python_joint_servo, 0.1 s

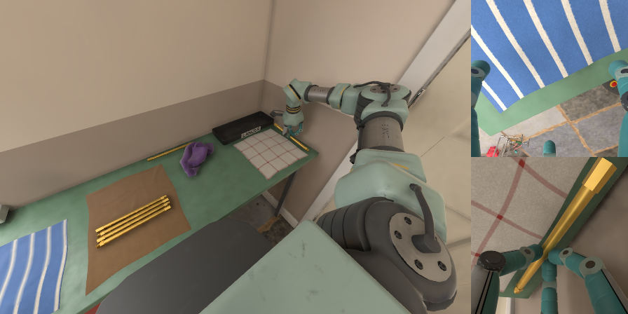R joints 106 71 -121 74 -124 91 -114, 457 -649 785, 1 -28 -96, 1 -96 28, 6, tips 0 -17 146, 5 5 146, -8 4 144. L joints 37 83 -36 120 -132 114 -94, 347 445 791, 0 0 -100, 0 -100 0, 142, tips 0 82 147, 71 -41 147, -71 -41 147. Torso joints 225. Base. Head -35 45. Camera 91 -47 1263, 58 -41 -71, -57 -82 0
right.servo_j([1.853, 1.241, -2.115, 1.287, -2.166, 1.592, -1.984])
right.gripper.move(0.006)
right.move_thumb(0.000, -0.017, 0.146)
right.move_index(0.005, 0.005, 0.146)
right.move_middle(-0.008, 0.004, 0.144)
left.servo_j([0.643, 1.445, -0.634, 2.095, -2.312, 1.998, -1.635])
left.gripper.move(0.142)
left.move_thumb(0.000, 0.082, 0.147)
left.move_index(0.071, -0.041, 0.147)
left.move_middle(-0.071, -0.041, 0.147)
torso.move(0.225)
base.move(0.000, 0.000, 0.000)
head.move(-0.611, 0.784)

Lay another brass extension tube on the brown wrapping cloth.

right.servo_j([1.856, 1.241, -2.115, 1.297, -2.169, 1.598, -1.976])
right.gripper.move(0.000)
right.move_thumb(0.000, -0.007, 0.142)
right.move_index(-0.008, -0.004, 0.137)
right.move_middle(0.001, -0.001, 0.138)
